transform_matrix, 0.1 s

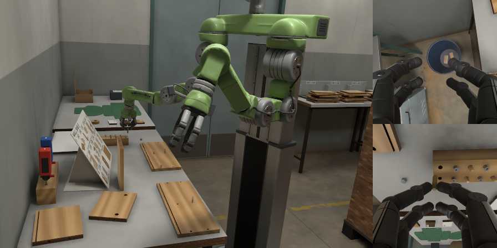R 197 -798 114, -14 -39 -91, 94 -35 0, 6, tips 18 -11 146, 18 10 145, -18 8 145, -18 -10 145. L 598 289 413, 49 9 -87, -45 -83 -34, 40, tips 18 28 147, 18 -28 147, -18 -27 147, -18 28 147. Base. Camera 1080 939 704, -59 -76 -28, -80 60 6
right matrix: 0.320 0.936 -0.145 0.197 0.851 -0.351 -0.391 -0.798 -0.417 0.002 -0.909 0.114; gripper: 0.006; thumb: 0.018 -0.011 0.146; index: 0.018 0.010 0.145; middle: -0.018 0.008 0.145; ring: -0.018 -0.010 0.145
left matrix: 0.746 -0.453 0.488 0.598 -0.558 -0.826 0.087 0.289 0.364 -0.337 -0.868 0.413; gripper: 0.040; thumb: 0.018 0.028 0.147; index: 0.018 -0.028 0.147; middle: -0.018 -0.027 0.147; ring: -0.018 0.028 0.147
base: 0.000 0.000 0.000

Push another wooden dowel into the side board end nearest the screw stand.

right matrix: 0.320 0.936 -0.144 0.172 0.861 -0.351 -0.368 -0.780 -0.395 -0.006 -0.919 0.123; gripper: 0.002; thumb: 0.018 -0.009 0.146; index: 0.018 0.009 0.145; middle: -0.018 0.008 0.144; ring: -0.018 -0.009 0.145
left matrix: 0.746 -0.453 0.488 0.598 -0.558 -0.826 0.086 0.289 0.364 -0.337 -0.868 0.413
